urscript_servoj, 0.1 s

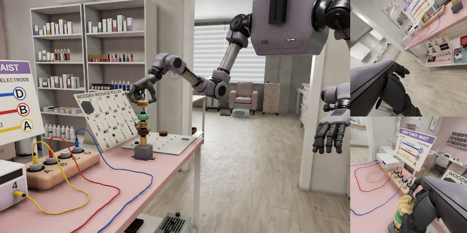R joints 19 7 101 4 -79 37, 590 -306 997, 16 30 -94, 87 -49 -1, 28, tips 15 18 108, 24 76 109, 5 45 63, -12 43 56, -28 41 50. L joints -42 14 132 0 -42 0, 292 316 897, 20 14 -97, -97 19 -17, 96, tips 15 12 123, 26 -105 124, 5 -106 125, -16 -106 122, -40 -102 103. Torso joints 540. Base. Camera 1165 587 1141, -63 -75 -18, -77 64 1
servoj([0.3255, 0.1272, 1.7570, 0.0647, -1.3742, 0.6458]) # right
rq_move(181) # right
set_thumb([0.015, 0.018, 0.108]) # right
set_index([0.024, 0.076, 0.109]) # right
set_middle([0.005, 0.045, 0.063]) # right
set_ring([-0.012, 0.043, 0.056]) # right
set_little([-0.028, 0.041, 0.050]) # right
servoj([-0.7341, 0.2466, 2.3036, 0.0032, -0.7312, -0.0001]) # left
rq_move(0) # left
set_thumb([0.015, 0.012, 0.123]) # left
set_index([0.026, -0.105, 0.124]) # left
set_middle([0.005, -0.106, 0.125]) # left
set_ring([-0.016, -0.106, 0.122]) # left
set_little([-0.040, -0.102, 0.103]) # left
set_torso([0.540])
set_base([0.000, 0.000, 0.0000])

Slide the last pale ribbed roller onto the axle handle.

servoj([0.3054, 0.1229, 1.7251, 0.0595, -1.3189, 0.6453]) # right
rq_move(222) # right
set_thumb([0.017, 0.027, 0.107]) # right
set_index([0.023, 0.067, 0.107]) # right
set_little([-0.028, 0.040, 0.051]) # right
servoj([-0.7333, 0.2457, 2.3034, 0.0036, -0.7313, -0.0010]) # left
